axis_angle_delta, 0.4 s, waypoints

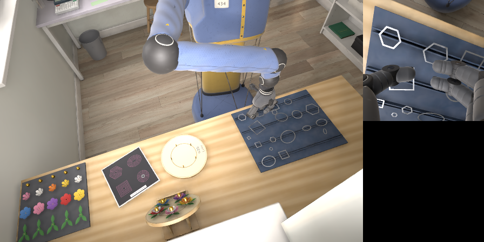R 564 79 834, -1 1 -100, -49 87 1, 25, tips 0 -25 158, 15 23 160, -15 23 160. Base. Camera 1193 -225 1848, -53 -7 -84, 7 99 -13

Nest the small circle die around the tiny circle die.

position: -2.3 7.8 -0.9; rotation: -0.23 0.97 0.09 22.4; gripper: 2.6; thumb: 0.0 0.0 0.0; index: 0.0 0.0 0.0; middle: 0.0 0.0 0.0
base: 0.0 0.0 0.0
